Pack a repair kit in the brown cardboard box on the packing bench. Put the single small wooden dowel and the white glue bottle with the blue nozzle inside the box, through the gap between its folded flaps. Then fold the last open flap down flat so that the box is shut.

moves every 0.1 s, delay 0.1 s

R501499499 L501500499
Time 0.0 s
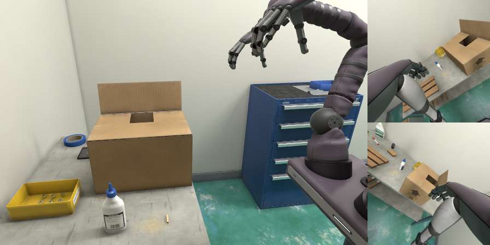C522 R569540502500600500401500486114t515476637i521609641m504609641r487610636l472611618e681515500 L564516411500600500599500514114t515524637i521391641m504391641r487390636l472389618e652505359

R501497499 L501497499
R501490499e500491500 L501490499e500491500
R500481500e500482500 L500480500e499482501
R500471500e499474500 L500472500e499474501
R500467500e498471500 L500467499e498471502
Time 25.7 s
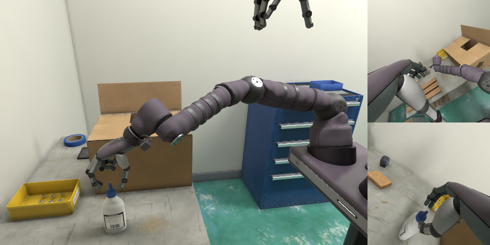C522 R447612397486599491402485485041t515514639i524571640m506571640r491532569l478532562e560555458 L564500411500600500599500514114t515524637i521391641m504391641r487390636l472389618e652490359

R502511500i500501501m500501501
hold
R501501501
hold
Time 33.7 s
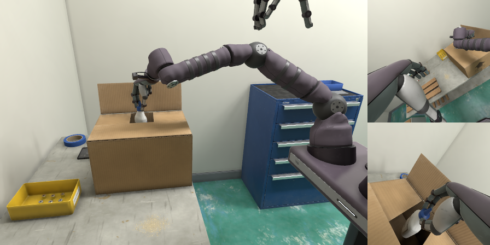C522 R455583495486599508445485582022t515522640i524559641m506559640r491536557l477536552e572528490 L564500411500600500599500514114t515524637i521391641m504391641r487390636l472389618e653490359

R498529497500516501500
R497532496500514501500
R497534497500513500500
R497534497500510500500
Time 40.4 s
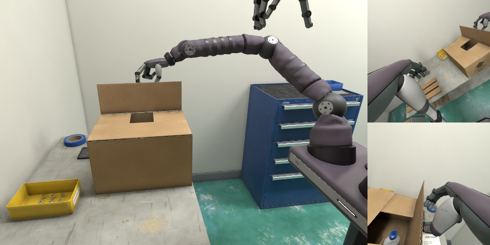C522 R460565516464588470407465511035t515517640i524567641m506567641r491532570l478532562e596525527 L564500411500600500599500514114t515524637i521391641m504391641r487390636l472389618e652490359

R509511454e504477478
R507518456e501479475
R507525459e498481472
R507530463e495482467
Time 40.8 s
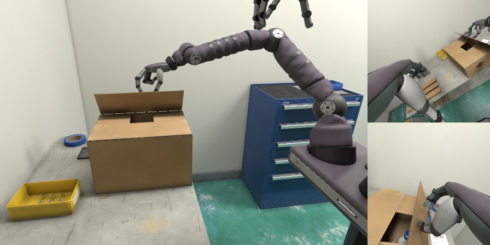C522 R462569502464588470407466511035t515517640i524567641m506567641r491532570l478532562e598517520 L564500411500600500599500514114t515524637i521391641m504391641r487390636l472389618e652490359

R506535469
R505537475
R504534483
R504529490
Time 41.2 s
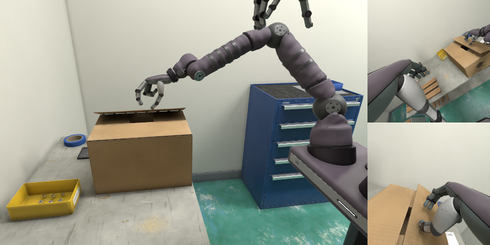C522 R463580492464588470407466511035t515517640i524567641m506567641r491532570l478532562e596511509 L564500411500600500599500514114t515524637i521391641m504391641r487390636l472389618e652490359

R503522495
R502516497
R502509498
R501504499
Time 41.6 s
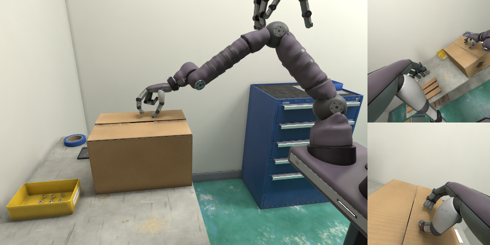C522 R464588490464588470407465511035t515517640i524567641m506567641r491532570l478532562e593510502 L564500411500600500599500514114t515524637i521391641m504391641r487390636l472389618e652490359

hold
hold
hold
R502487499t499487500i500511500m500511500
R504473499t500473499i500523500m500523500
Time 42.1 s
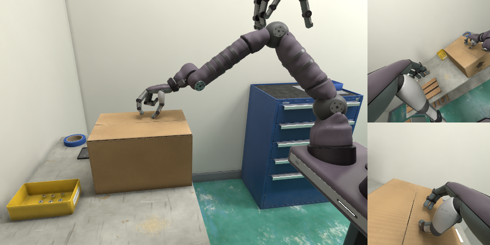C522 R464588490464588470407466511035t515517640i524567641m506567641r491532570l478532562e592511501 L564500411500600500599500514114t515524637i521391641m504391641r487390636l472389618e652490359

R511458498502501498500t500461498i500532500m500532500
R522450497503501496500t501470497i500531499m500532499
R537451495506502493500t500485498i500520499e540478510
R550455493508502490500t500495498
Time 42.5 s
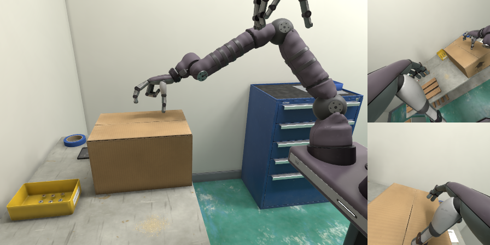C522 R467577489466590472406468511112t516478638i524604641m506604641r491532570l478532562e598508504 L564500411500600500599500514114t515524637i521391641m504391641r487390636l472389618e652490359

R556460492509503489500
R556465491509503488500i500501500
R546473493507502490500
R533481494505501492500
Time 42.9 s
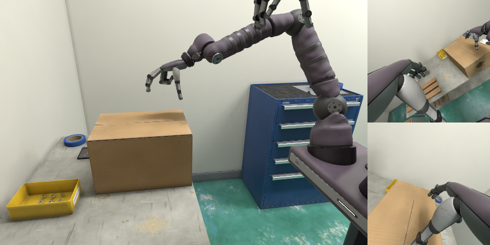C522 R484564488476595481403478512114t515475637i524609641m506609640r491532570l478532562e613500505 L564500411500600500599500514114t515524637i521391641m504391641r487390636l472389618e652490359

R520490497t500501501
hold
hold
hold
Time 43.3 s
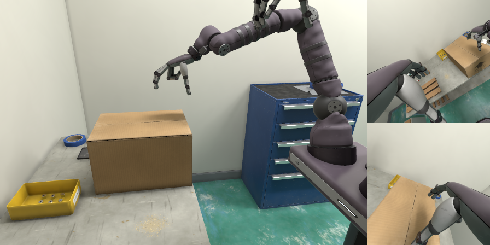C522 R491561487481597485402482512114t515476637i524610641m506609640r491532570l478532562e619497504 L564500411500600500599500514114t515524637i521391641m504391641r487390636l472389618e652490359

hold
hold
hold
hold
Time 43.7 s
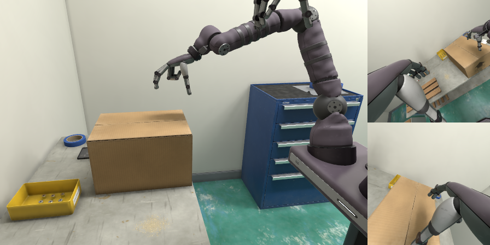C522 R491561487481597485402483512114t515476637i524610641m506609640r491532570l478532562e619497504 L564500411500600500599500514114t515524637i521391641m504391641r487390636l472389618e652490359

hold
hold
hold
hold
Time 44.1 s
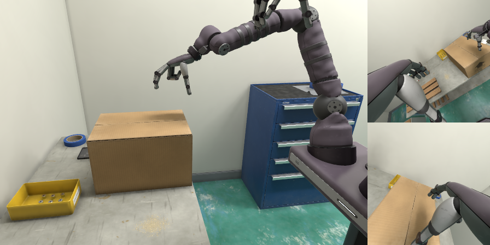C522 R491561487481597485402483512114t515476637i524610641m506609640r491532570l478532562e619497504 L564500411500600500599500514114t515524637i521391641m504391641r487390636l472389618e652490359

done
